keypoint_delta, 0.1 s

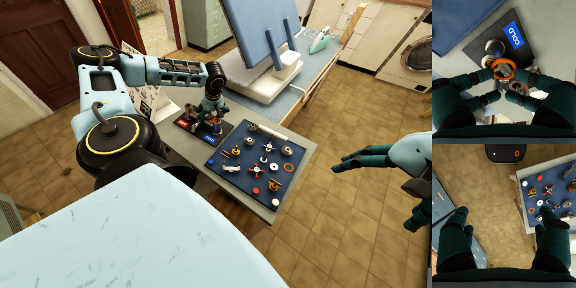R 301 302 120, 0 100 0, -59 0 81, 112, tips 19 -66 131, 19 66 131, -19 66 131, -19 -66 131. L -20 519 533, -7 98 19, -94 0 -35, 26, tips 19 21 109, 19 -22 109, -19 -12 105, -19 9 105. Base. Head 54 53. Camera 634, 0 80 59, 100 0 0

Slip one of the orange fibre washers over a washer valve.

R500500500 L454486546513499505485500495t500494497i500509495m500500500r500501500 B500500500
